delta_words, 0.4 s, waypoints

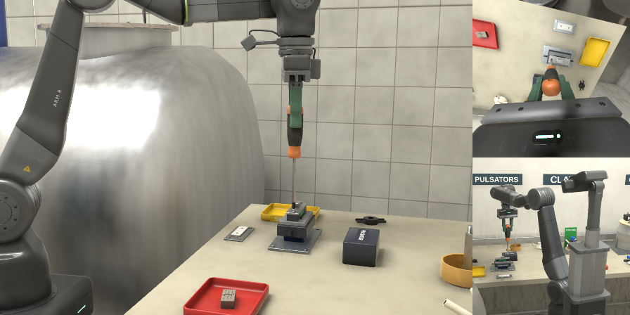R 111 118 1046, 1 100 0, 5 0 100, 31. Camera 367, 0 18 98, 100 0 0

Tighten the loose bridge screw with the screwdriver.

R left 1 down 2 cw 54 close 15
